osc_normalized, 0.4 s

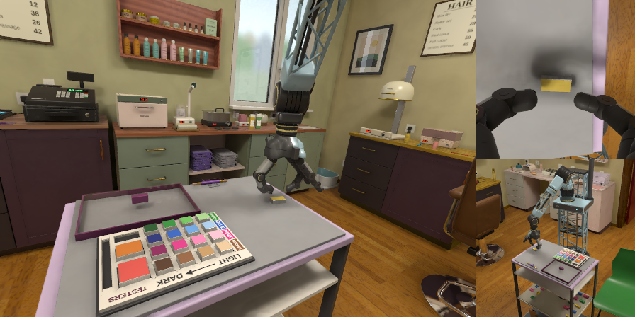R 700 -23 47, -2 -2 -100, -34 -94 2, 45, tips 0 -35 158, 30 125 157, 0 33 160, -30 125 157. Base. Camera 301 490 329, 73 -62 -28, -62 -78 8

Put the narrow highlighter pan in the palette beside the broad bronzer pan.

[0.014, -0.011, -0.146, 0.000, 0.000, 0.000, 0.41, 0.000, 0.000, 0.000, 0.000, 0.000, 0.000, 0.000, 0.000, 0.000, 0.000, 0.000, 0.000, 0.000, 0.000, 0.000]
